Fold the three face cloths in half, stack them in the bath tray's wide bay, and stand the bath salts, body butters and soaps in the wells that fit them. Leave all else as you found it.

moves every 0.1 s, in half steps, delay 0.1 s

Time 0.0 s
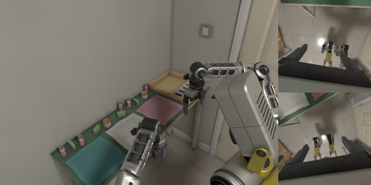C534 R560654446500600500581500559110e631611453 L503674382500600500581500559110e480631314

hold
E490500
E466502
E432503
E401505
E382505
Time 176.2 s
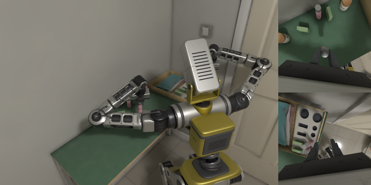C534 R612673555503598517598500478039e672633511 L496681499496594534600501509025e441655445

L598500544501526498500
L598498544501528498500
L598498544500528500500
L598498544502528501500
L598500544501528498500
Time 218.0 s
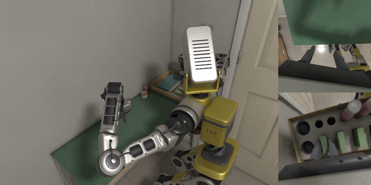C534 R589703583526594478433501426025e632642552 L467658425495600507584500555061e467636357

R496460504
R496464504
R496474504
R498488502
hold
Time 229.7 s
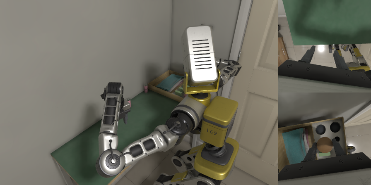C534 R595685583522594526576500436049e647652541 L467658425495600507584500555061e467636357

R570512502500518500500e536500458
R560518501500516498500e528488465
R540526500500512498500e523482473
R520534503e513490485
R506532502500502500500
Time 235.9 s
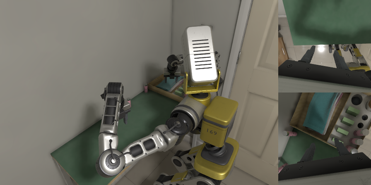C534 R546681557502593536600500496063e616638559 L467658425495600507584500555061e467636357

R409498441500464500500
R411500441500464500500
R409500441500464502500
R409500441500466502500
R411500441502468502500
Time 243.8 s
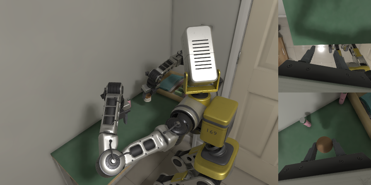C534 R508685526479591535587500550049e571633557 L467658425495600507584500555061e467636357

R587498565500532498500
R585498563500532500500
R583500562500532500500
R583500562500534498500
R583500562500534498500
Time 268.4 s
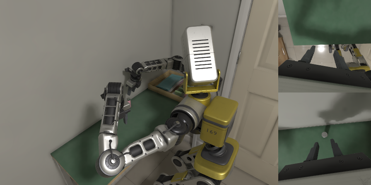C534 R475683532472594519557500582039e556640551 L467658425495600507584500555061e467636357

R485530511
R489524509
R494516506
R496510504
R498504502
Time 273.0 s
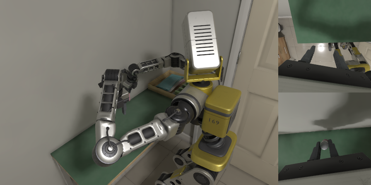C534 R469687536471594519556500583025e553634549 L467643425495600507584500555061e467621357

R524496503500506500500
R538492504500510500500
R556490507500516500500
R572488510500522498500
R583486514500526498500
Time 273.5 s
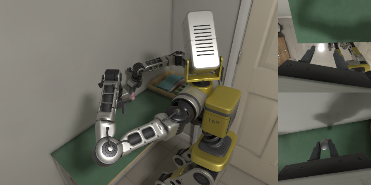C534 R480685538473594522565500576025e559633553 L467643425495600507584500555061e467621357

R591486519500530500500
R591488523500534500500
R585492525500536498500
R577494524498534498500
R573494524498534500500
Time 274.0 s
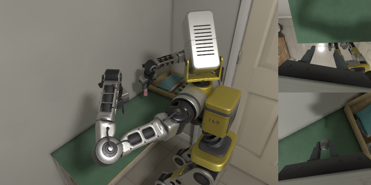C534 R503682543481594529584500554025e576631559 L467643425495600507584500555061e467621357

R571494526500534500500
R567494526500534498500
R565496525500534498500
R563496525500534500500
R561496525500536500500
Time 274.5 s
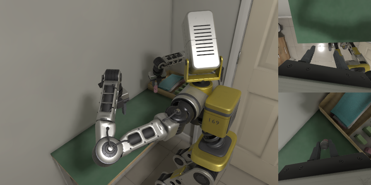C534 R521680550491594533597500525025e590631562 L467643425495600507584500555061e467621357

R561496523500536498500
R559498523500534498500
R559498525500534500500
R557498525500534500500
R557500525500534500500
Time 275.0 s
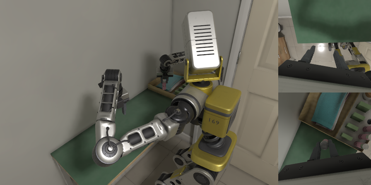C534 R537680557502594534600500492025e603631562 L467643425495600507584500555061e467621357

R555500525500534500500
R555500527500534498500
R555500527500534498500
R553500529502534500500
R551498529502534500500
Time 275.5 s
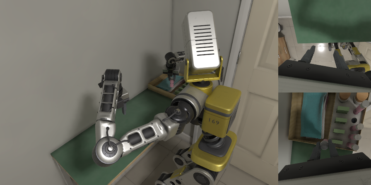C534 R552680564514594531592500461025e615630559 L467643425495600507584500555061e467621357

R551498529500534500500
R549500527500534500500
R549500525500534500500
R549500523500534498500
R549500521500534500500
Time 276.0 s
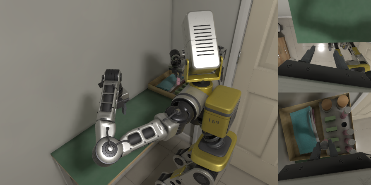C534 R566680571523594526575500434025e625630556 L467643425495600507584500555061e467621357

R547500515500534500500
R550498511500534500500
R550498505500534500500
R552500497500532500500
R555502487500530498500
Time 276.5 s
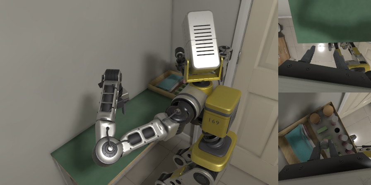C534 R579680574530594517550500414025e633629552 L467643425495600507584500555061e467621357

R557504477500528498500e544500470
R554508469500520500500e546500468
R546514464500512500500e544500466
R536522470e534498472
R525530477e523498481
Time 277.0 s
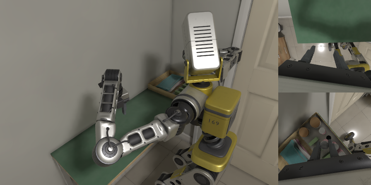C534 R593682567533594512533500406025e644628544 L467643425495600507584500555061e467622358

R513532487e515500491
R506528494
R502522498
R500514500
R500508500
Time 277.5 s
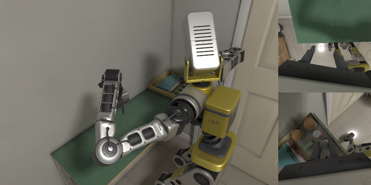C534 R596689564533594512533500406025e647628541 L467643425495600507584500555061e467621357

hold
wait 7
R500502502
R500504504
R500510502
R500514500
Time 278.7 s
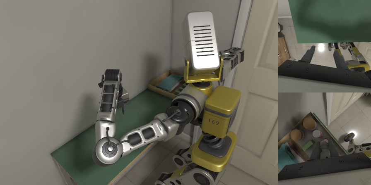C534 R596690565533594512533500406025e647628541 L467643425495600507584500555061e467621357

R500512500
R500510500
R500508500
R500508500
R500510500
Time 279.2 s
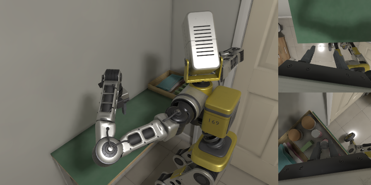C534 R596694565533594512533500406025e647628541 L467643425495600507584500555061e467621357

R500510500
R500508500
R500506500
R500504500
hold
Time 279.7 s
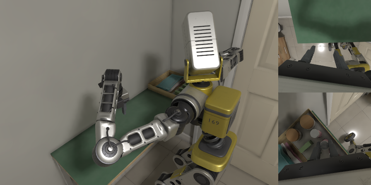C534 R596696565533594512533500406025e646628542 L467643425495600507584500555061e467621357

hold
R500500500500500500510
R500500500500500500507
hold
hold
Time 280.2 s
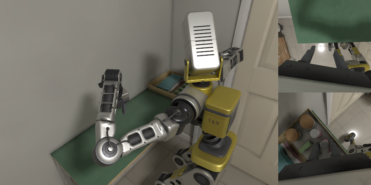C534 R596696565533594512533500406032e646628542 L467643425495600507584500555061e467621357

R500498500
R500492500
R500484500
R500468500
R500454502500500500505
R492444504500494502500
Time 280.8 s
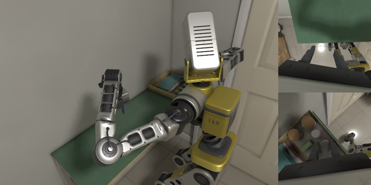C534 R596692565533594512533500406032e647628541 L467643425495600507584500555061e467621357

R478442507498488504517
R450450505496478506500
R424462500496472506510
R406474493496470506500
R401480485496470508511
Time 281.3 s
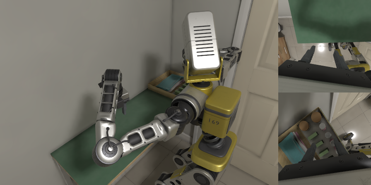C534 R586679565527595514547500412059e642628545 L467643425495600507584500555061e467621357

R399482477496470508500
R404480469496470508511
R408478459494468508500e426492532 Le500500502
R413478449492468508509
R415478445492470508500
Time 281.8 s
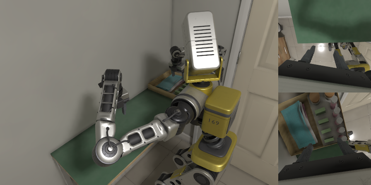C534 R560673558516597516570500429081e622629557 L467643425495600507584500555061e467621357

R421480444492474506508
R429482446492476506500
R437484451494478506505
R444488453494480506500
R452490457494484504504
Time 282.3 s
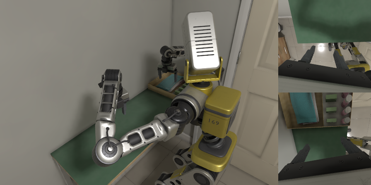C534 R539668544508599512586499448103e601627562 L467643425495600507584500555061e467622357

R460492464496486504500
R468492468498488504500e466484498
R473494475498492502500e474482499
R479496479498494502503
R487498485498494502500 L500500500
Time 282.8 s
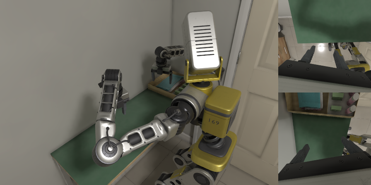C534 R529665534504599509591500459107e590624562 L467643425495600507584500555061e467621357

R492498492
hold
hold
hold
hold
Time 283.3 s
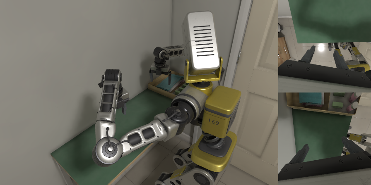C534 R527665532503600508592501462110e587624561 L467643425495600507584500555061e467622357

hold
hold
hold
hold
hold
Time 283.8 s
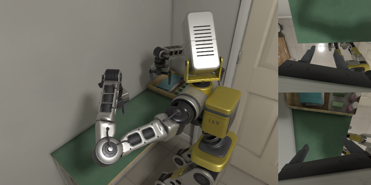C534 R527665532503600508592501462110e588624561 L467643425495600507584500555061e467622357

done
